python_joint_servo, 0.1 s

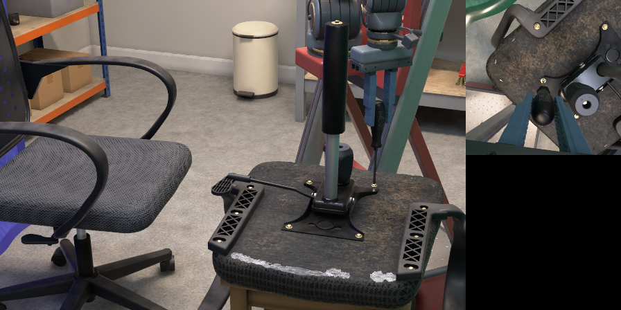R joints -72 14 114 0 51 161, 253 479 810, 0 1 -100, 100 1 0, 33. Torso joints 435. Camera 1140 1846 1443, -34 -85 -41, -93 37 -2
arm.servo_j([-1.257, 0.252, 1.988, 0.004, 0.889, 2.813])
arm.gripper.move(0.033)
torso.move(0.435)

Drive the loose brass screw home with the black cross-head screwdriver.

arm.servo_j([-1.259, 0.254, 1.988, 0.001, 0.887, 2.930])
arm.gripper.move(0.023)
